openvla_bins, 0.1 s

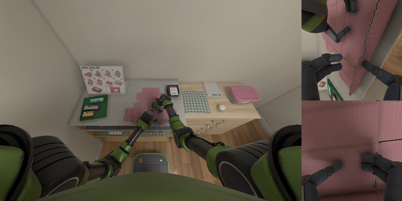R 52 110 1020, 2 53 85, 100 2 -3, 40, tips 0 -29 129, 12 28 131, -12 28 131. L -38 151 917, -9 -19 98, 10 98 19, 42, tips 0 31 130, 12 -28 131, -12 -28 131. Base. Head 0 57. Camera 1781, 0 -54 -84

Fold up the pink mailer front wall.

128 128 128 128 128 128 99 128 128 128 128 128 128 128 128 128 128 124 139 120 128 127 71 128 128 128 128 128 128 128 128 128 128 128 128 128 128
